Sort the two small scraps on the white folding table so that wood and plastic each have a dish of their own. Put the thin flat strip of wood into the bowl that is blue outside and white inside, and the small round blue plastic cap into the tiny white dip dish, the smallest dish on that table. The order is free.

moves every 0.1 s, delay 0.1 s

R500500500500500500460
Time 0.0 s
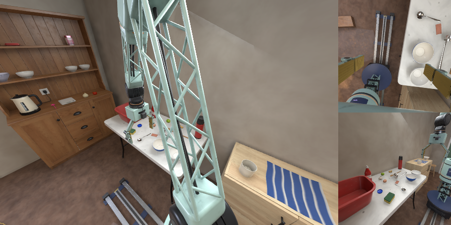C532 R452645401500600500560500580176e488465340

R500503505500500500460
R501507513500499500460
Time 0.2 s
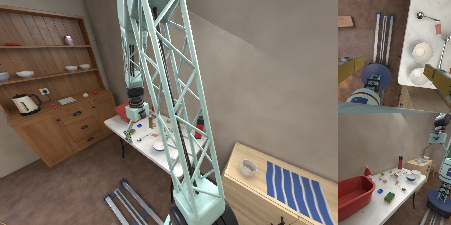C532 R452645402500600500560500580167e487465341

R502514525500498500460
R503518535500497500460
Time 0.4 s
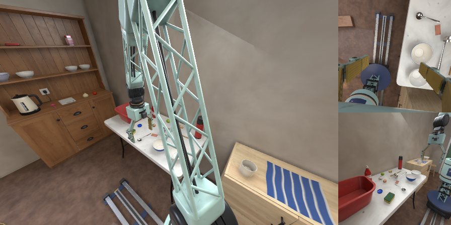C532 R452647405500600500559500581146e487466343

R503522542500496500460
R504524546501496500460
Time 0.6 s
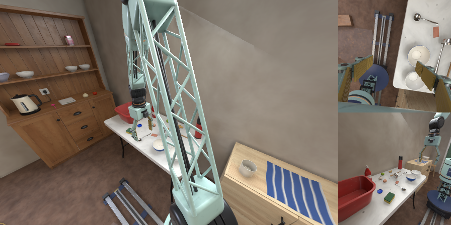C532 R453652415500600499557501582122e485472354

R504525547502496500460
R504524547502496500460
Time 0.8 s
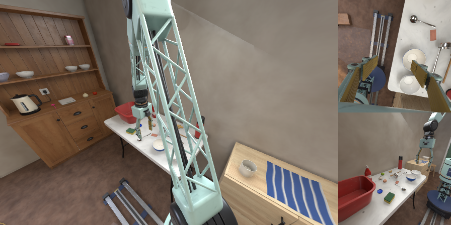C532 R454656423500600498555501584100e484475359

R504524547502495500460
R504525547503495500500
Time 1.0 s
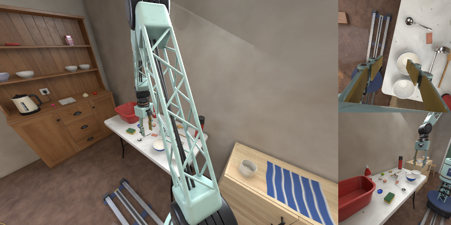C532 R454661433500600498552502585071e483481368

R503525547503496500500
R504524547503496500500
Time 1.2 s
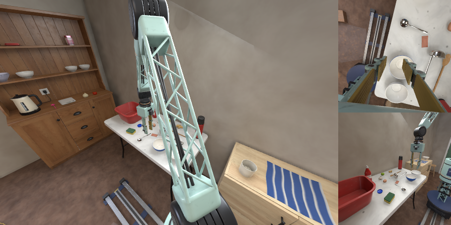C532 R455667443500600498549502587053e483488376

R504525547503496500500
R503525547503496501500
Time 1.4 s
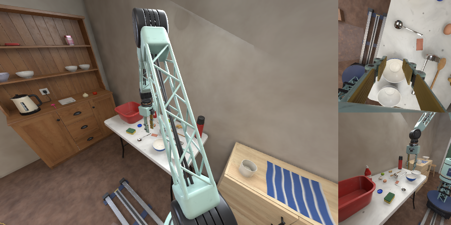C532 R456672453501600498546502589053e482494384

R503526547503496501500
R504528546503496500500
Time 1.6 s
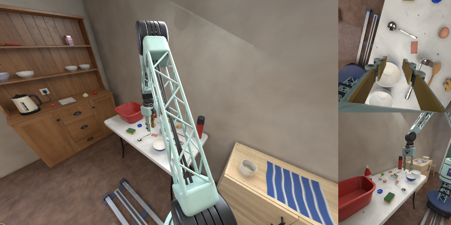C532 R456679466500600498543502590053e482505395

R503532542503495500500
R503536538503495500500
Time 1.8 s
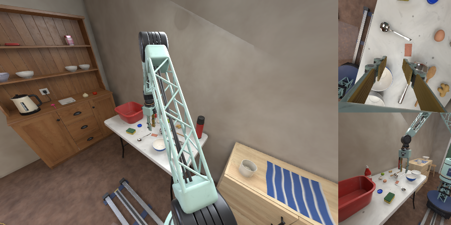C532 R457686475500600497539502592053e482514402

R503541533503495501500
R502546527503495501500
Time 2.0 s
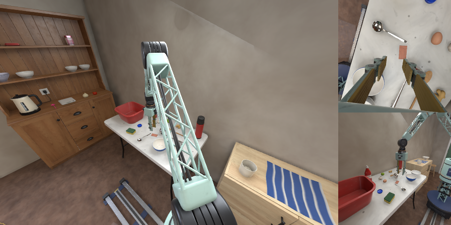C532 R458692481500600497537502593053e482518405

R501546519503496500500
R500543512503496500500
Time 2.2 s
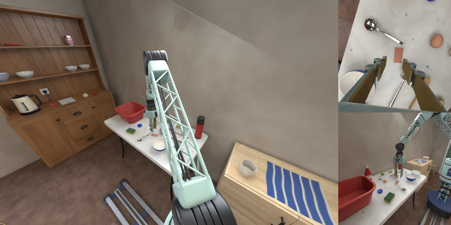C532 R458705486500600497533503594053e481532414

R500534506
R501524503503498501500
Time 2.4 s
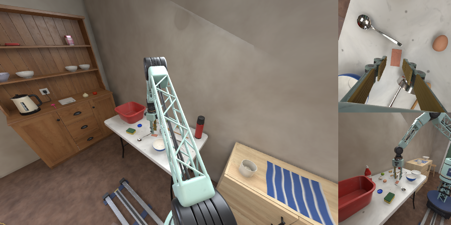C532 R458711488501600497531502595053e481536416

R500512501
hold
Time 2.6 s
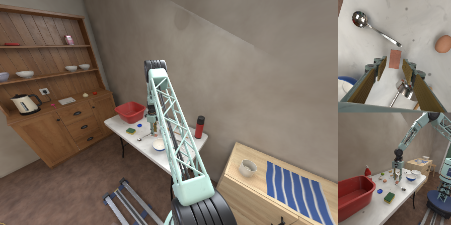C532 R458715488500600499530501595053e481539418

hold
hold
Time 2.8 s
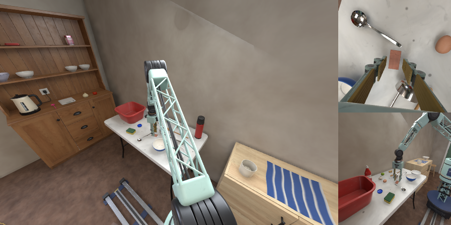C532 R458716488500600500530501596053e481540418

R500501500
R500505500
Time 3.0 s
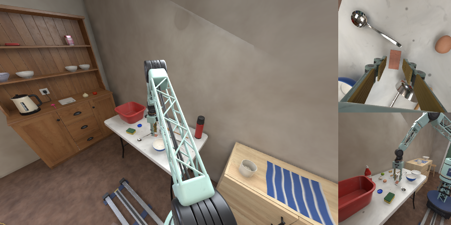C532 R458716488500600500530500596053e481540418

R499510500
R499512500
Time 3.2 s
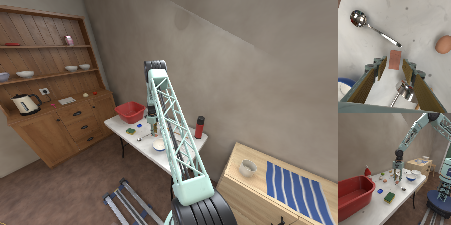C532 R458717488500600500530500596053e480540418

R499511501
R500507501
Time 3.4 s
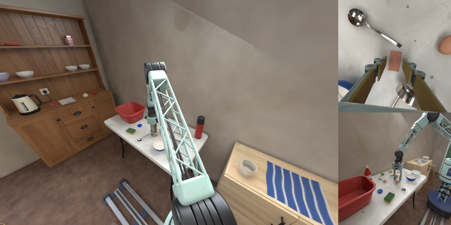C532 R458721488500600500530500596053e480543419

R500504500
R500501500
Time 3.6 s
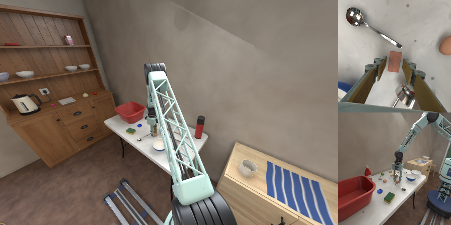C532 R458721488500600500530500596053e480544419

hold
R500500500500500500478
hold
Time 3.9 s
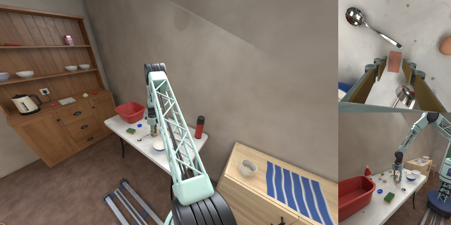C532 R458722489500600500530500596053e480544420

hold
hold
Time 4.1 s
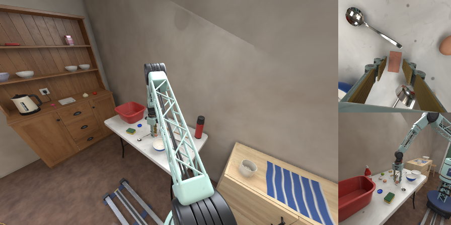C532 R458722488500600500530500596052e480544420

hold
hold
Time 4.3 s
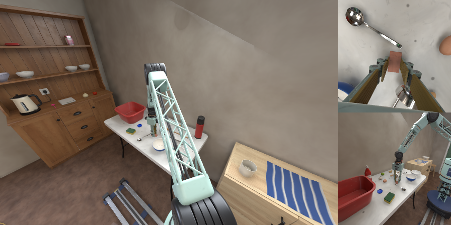C532 R458722488500600500530500596037e480544420

R500499500
R500490500
R500480500500500500490
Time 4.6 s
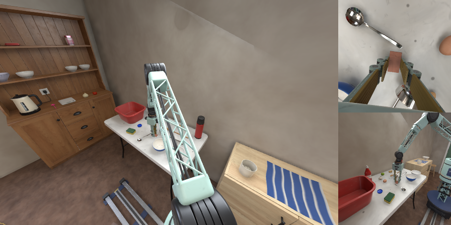C532 R458721488500600500530500596037e480543419

R500473500
R500475500
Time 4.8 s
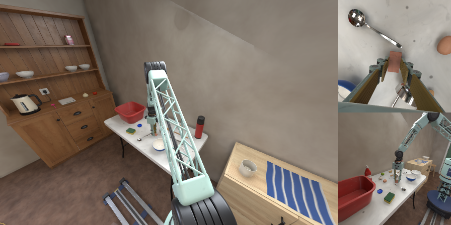C532 R458716489499600501530500596037e481538417

R500485500
hold
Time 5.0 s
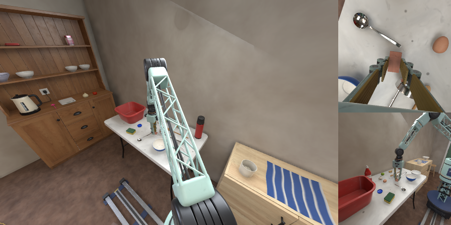C532 R458711489499600501530500596037e481535416

R500501500
hold
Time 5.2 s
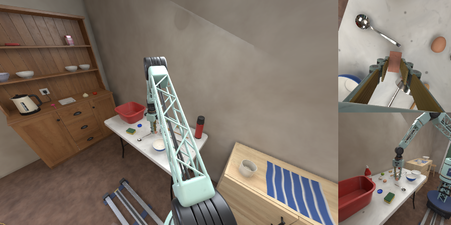C532 R458710488500600500530500596037e481536416

hold
hold
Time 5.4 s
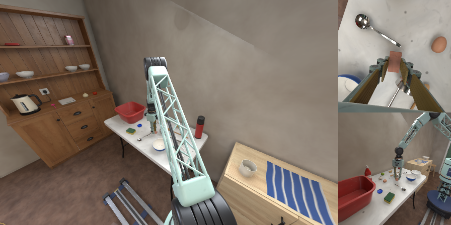C532 R458710489500600500530500596037e481536416

R501491499
R502482495
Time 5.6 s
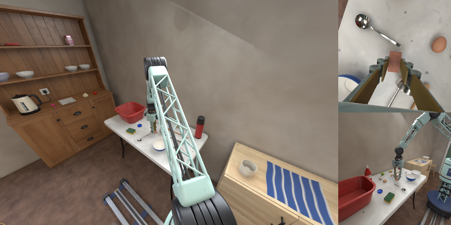C532 R458710488500600500530500596037e481536416

R506473486
R510472476
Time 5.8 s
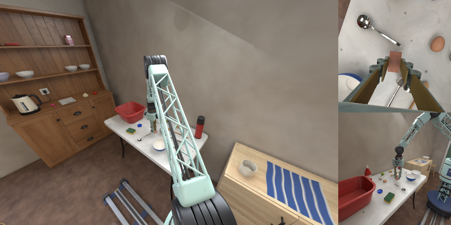C532 R458705487499600500530500596037e482529412

R515477464
R518486457
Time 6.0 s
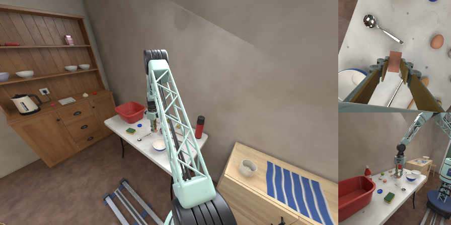C532 R461699481499600502530499595037e484521408

R520494454
R520498453
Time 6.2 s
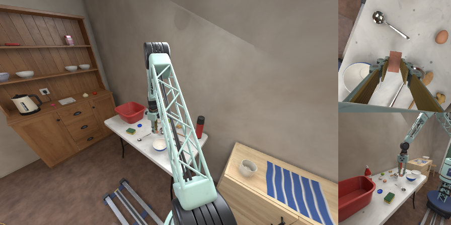C532 R465697471499600502530498595037e487514404

R520501454
R520503454
